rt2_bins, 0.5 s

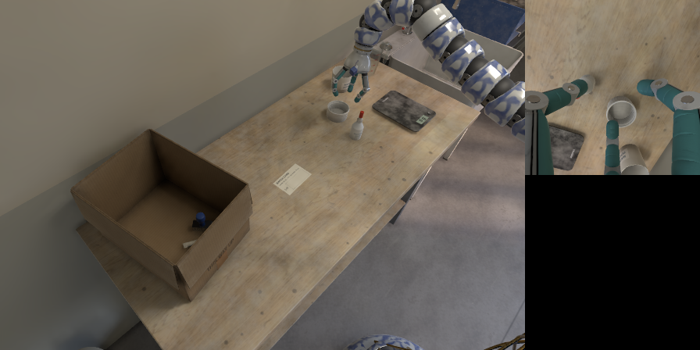R 787 -395 1104, -4 21 -98, 99 -12 -6, 68, tips 0 -42 146, 36 21 146, -36 21 147. Camera 292 519 1871, 44 -44 -78, -70 -72 1

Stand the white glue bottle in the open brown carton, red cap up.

0 97 104 101 118 148 126 133 128 128 128 128 128 128 128 128 128
